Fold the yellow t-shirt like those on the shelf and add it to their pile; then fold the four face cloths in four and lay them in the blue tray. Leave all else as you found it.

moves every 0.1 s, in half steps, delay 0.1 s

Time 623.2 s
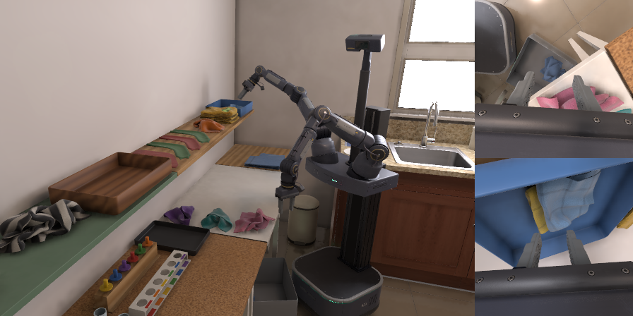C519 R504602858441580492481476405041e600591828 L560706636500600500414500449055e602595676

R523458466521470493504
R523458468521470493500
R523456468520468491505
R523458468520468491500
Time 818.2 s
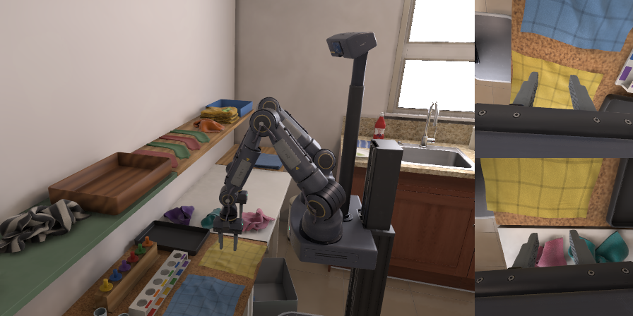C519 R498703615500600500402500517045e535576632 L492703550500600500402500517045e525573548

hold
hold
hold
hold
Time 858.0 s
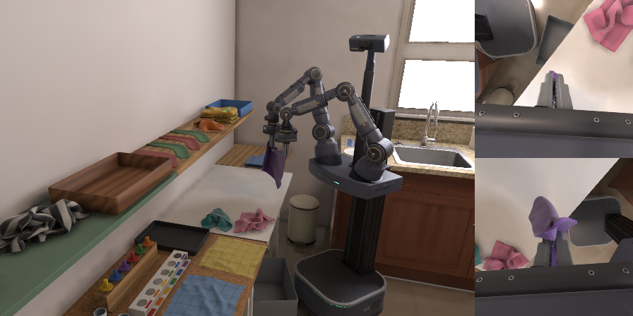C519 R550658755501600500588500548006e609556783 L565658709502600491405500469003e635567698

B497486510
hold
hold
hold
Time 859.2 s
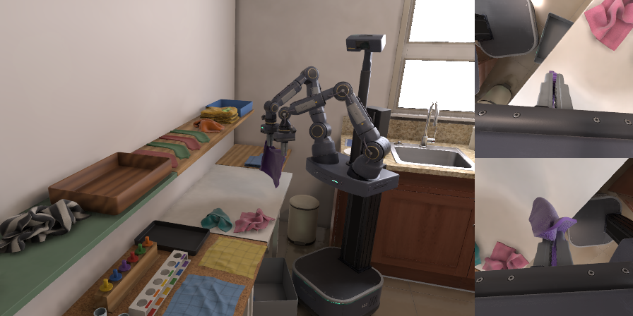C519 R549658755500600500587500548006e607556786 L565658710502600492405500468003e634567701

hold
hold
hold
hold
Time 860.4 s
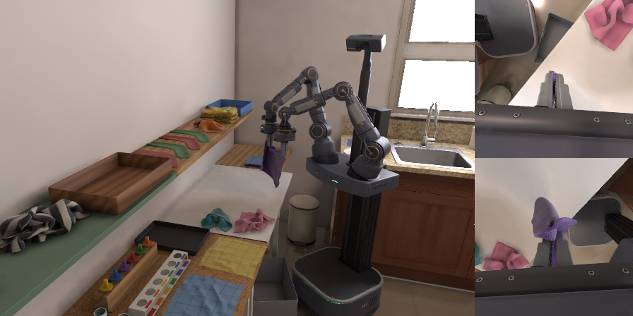C519 R549658755500600500587500548006e607556786 L565658709502600492405500468003e634567701

hold
hold
hold
hold
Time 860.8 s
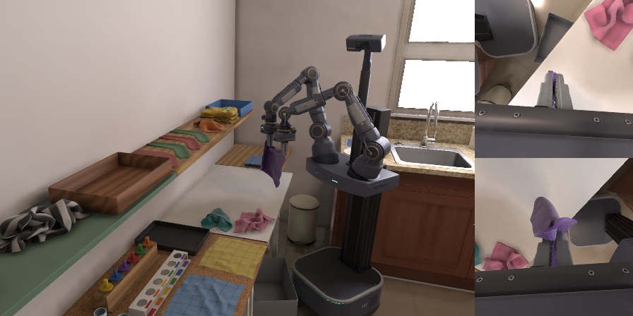C519 R549658755500600500587500548006e607556786 L565658709502600492405500468003e634567701

hold
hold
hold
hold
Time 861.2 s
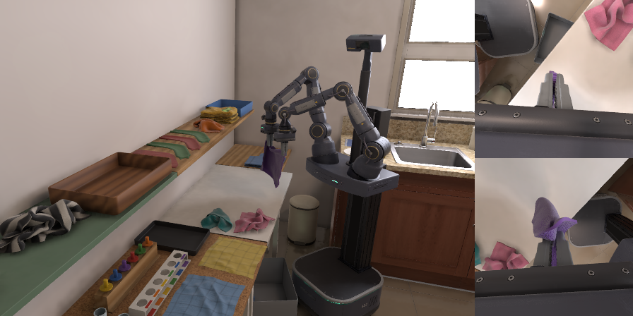C519 R549658755500600500587500548006e607556786 L565658709502600492405500468003e634567701

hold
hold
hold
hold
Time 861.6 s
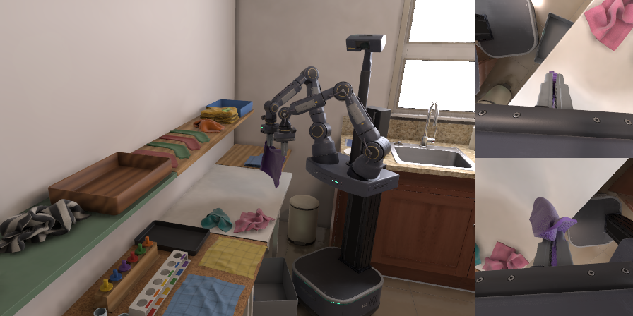C519 R549658755500600500587500548006e607556786 L565658709502600492405500468003e634567701

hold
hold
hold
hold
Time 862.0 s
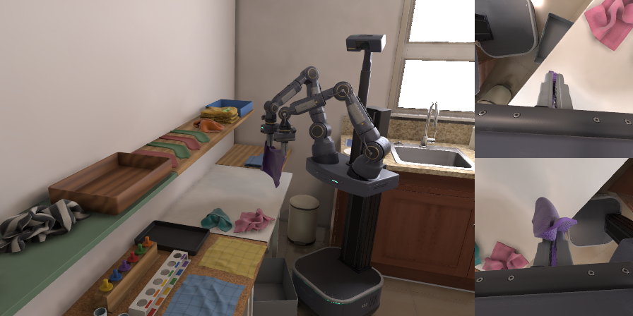C519 R549658755500600500587500548006e607556786 L565658709502600492405500468003e634567701

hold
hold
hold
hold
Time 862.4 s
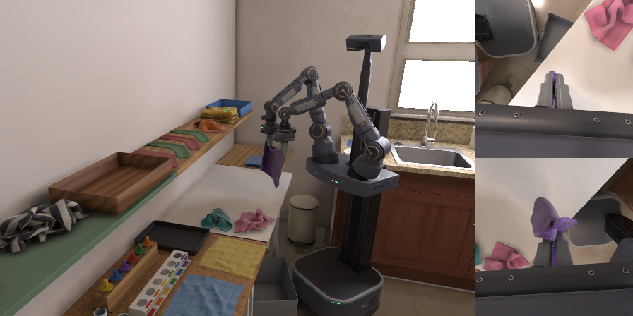C519 R549658755500600500587500548006e607556786 L565658709502600492405500468003e634567701

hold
R504500498488506497500
R504502498475514491500
R502500499467518490500
R499500498467518490500
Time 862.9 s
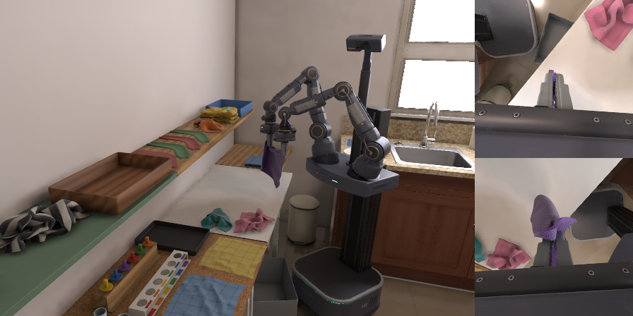C519 R549658755504599489590501543006e608556786 L565658709502600492405500468003e634567701

R499498498466518491500
R499500498466518491500
R499498498467518490500
R498498496467518490500
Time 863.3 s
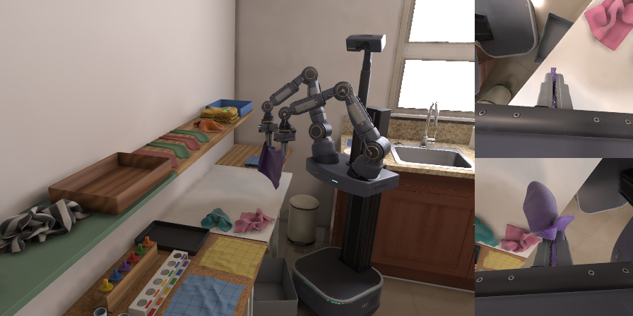C519 R548658755508593465595504531006e606557788 L565658709502600492405500468003e634567701

R499496498467520490500
R499498498467520490500
R500496500467518490500
R499496498468516492500
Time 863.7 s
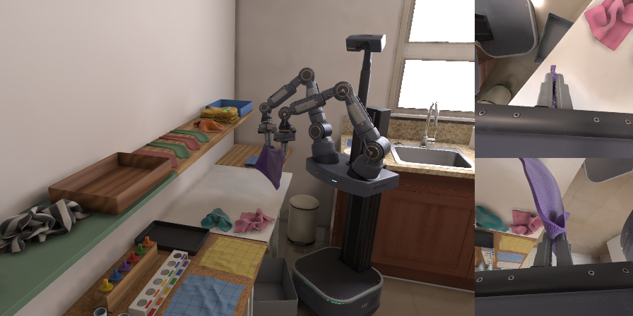C519 R547658755508580441599501515006e603560792 L565658709502600492405500468003e634567701

R500496500480512493500
hold
hold
hold
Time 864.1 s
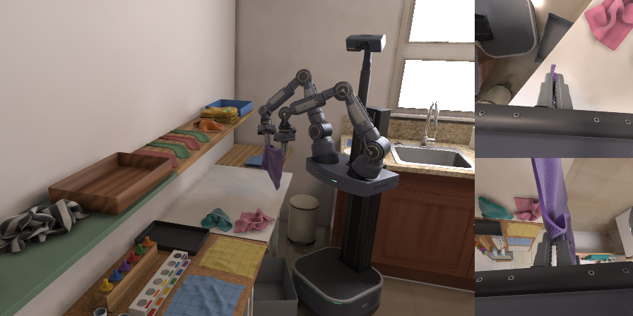C519 R547658755507574433600500510006e601561794 L565658709502600492405500468003e634567701

hold
hold
R503498497
hold
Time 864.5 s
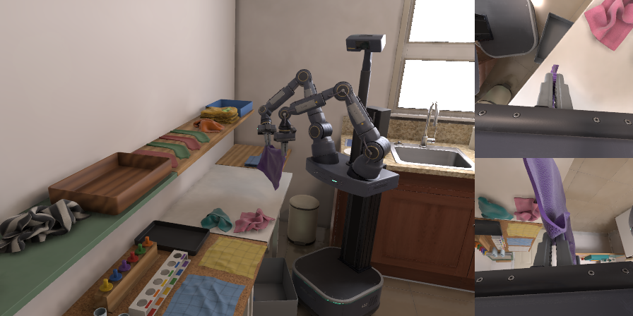C519 R547658755507574433600500510006e601561794 L565658709502600492405500468003e634567701

hold
hold
R504498500
hold
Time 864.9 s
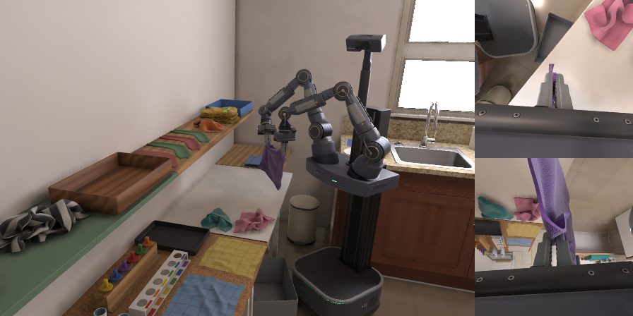C519 R547658755507574433600500510006e601561794 L565658709502600492405500468003e634567701

hold
hold
hold
hold
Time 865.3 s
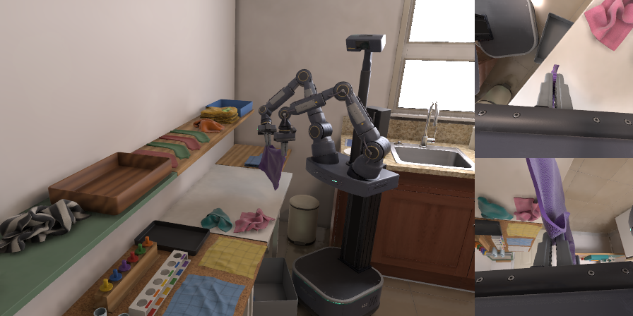C519 R547658755507574433600500510006e601561793 L565658709502600492405500468003e634567701

hold
hold
hold
hold
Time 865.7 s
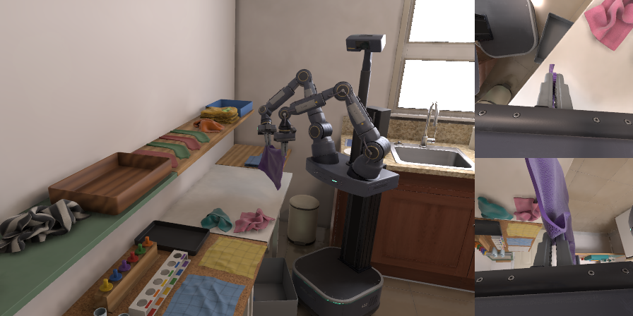C519 R547658755507574433600500510006e601561793 L565658709502600492405500468003e634567701

hold
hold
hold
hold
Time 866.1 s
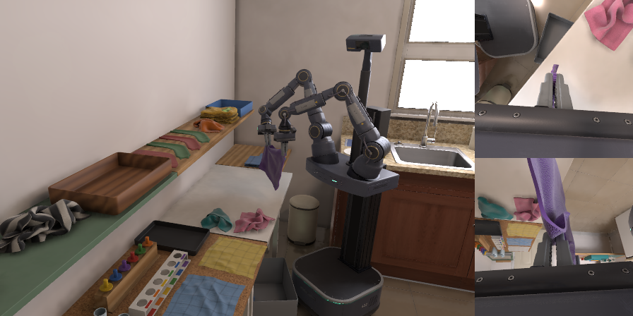C519 R547658755507574433600500510006e601561794 L565658709502600492405500468003e634567701

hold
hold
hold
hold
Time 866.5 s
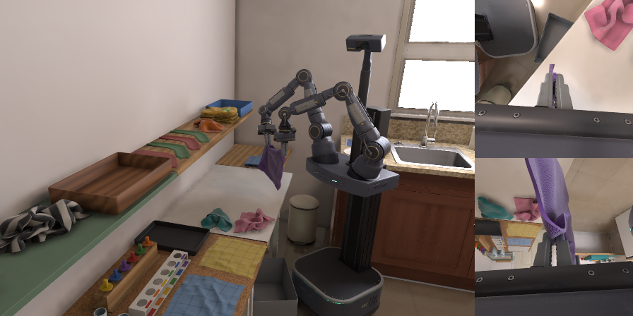C519 R547658755507574433600500510006e601561794 L565658709502600492405500468003e634567701

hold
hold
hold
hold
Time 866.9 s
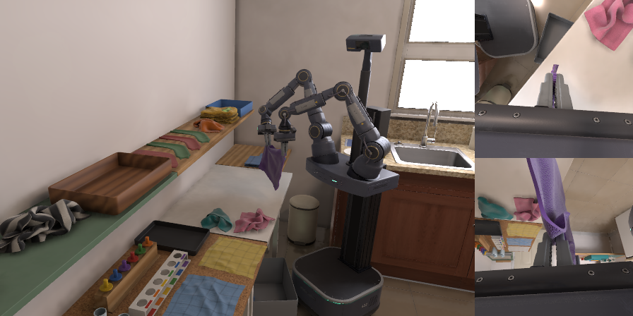C519 R547658755507574433600500510006e601561794 L565658709502600492405500468003e634567701

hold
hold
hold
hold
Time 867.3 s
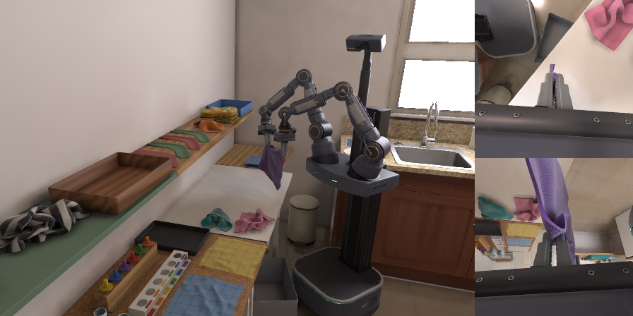C519 R547658755507574433600500510006e601561794 L565658709502600492405500468003e634567701

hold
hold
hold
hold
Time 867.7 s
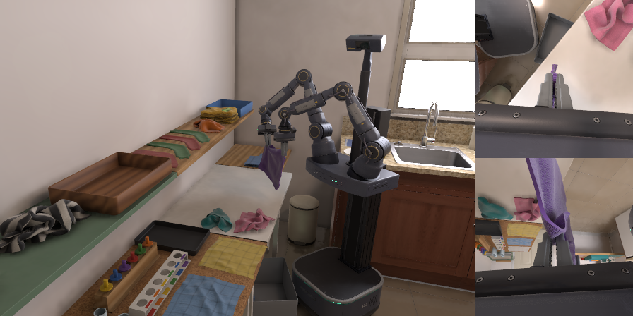C519 R547658755507574433600500510006e601561794 L565658709502600492405500468003e634567701

R509520501 L505510502
R514542503 L509524505
R517554504 L511530506
R517552504 L511530506
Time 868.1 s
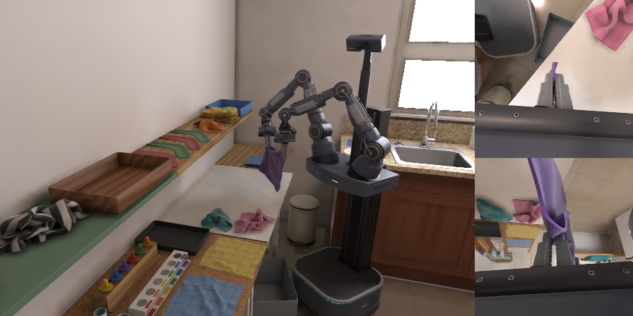C519 R549664755507574433599500510006e598564797 L566661710503600492405500468003e633568702

R519550503 L511530506
R519552503 L511530506
R517552504 L510528504
R516550502e478534535 L510528504
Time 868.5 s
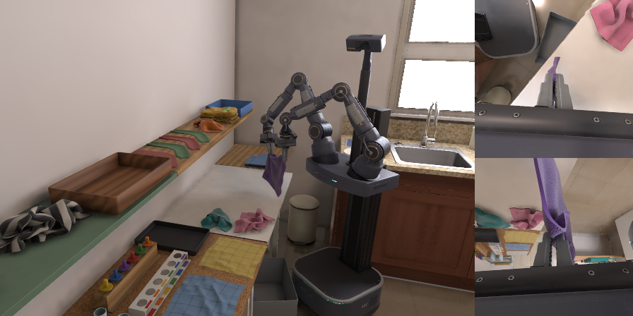C519 R552675756507574433600500510006e594569802 L567667712503600492405500468003e632569704

R509544501e481532532 L505528502
R502534499e480528524 L500528500
R497530497e478526516 L498528496
R492528497e478526514 L494526496
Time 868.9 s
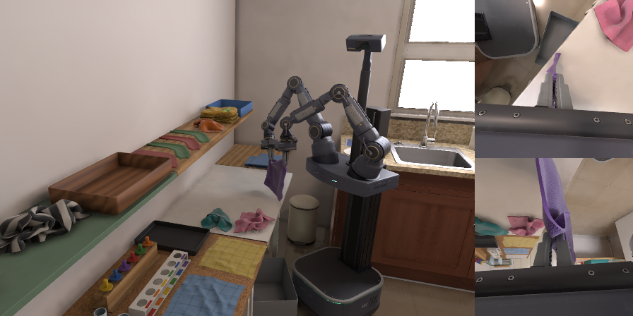C519 R553684756507574433599500510006e589575807 L567674712503600492405500468003e630572705

R480526493 L482526493
R466524486 L466524486
R457524481 L455524482
R456524484 L455524482500500500500
